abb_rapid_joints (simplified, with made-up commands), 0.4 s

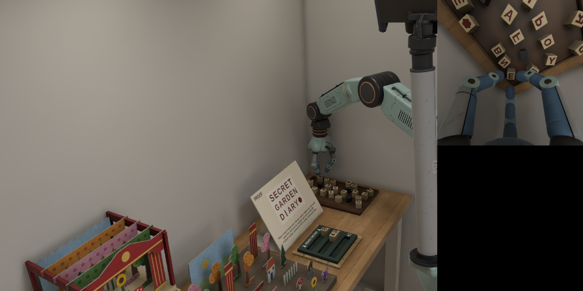R joints -2 56 59 0 58 -54, 640 25 64, -1 0 -100, 56 83 0, 25, tips 0 -21 147, 18 11 146, -18 10 147. Torso joints 287. Base. Camera -822 1017 943, 86 -33 -39, -40 -91 -10
MoveAbsJ [-2.1,56.2,58.8,-0.2,58.3,-53.9], v10, fine, tool0;
g_MoveTo 25.5;
Set_thumb [0.0,-20.9,147.1];
Set_index [17.7,10.8,146.2];
Set_middle [-17.7,10.5,146.9];
Set_torso [286.5];
Set_base [0.0,0.0,0.0];

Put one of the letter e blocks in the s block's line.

MoveAbsJ [-1.9,58.4,54.2,0.1,60.3,-50.3], v50, fine, tool0;
g_MoveTo 25.7;
Set_index [17.9,10.8,146.2];
Set_middle [-17.5,10.0,146.8];
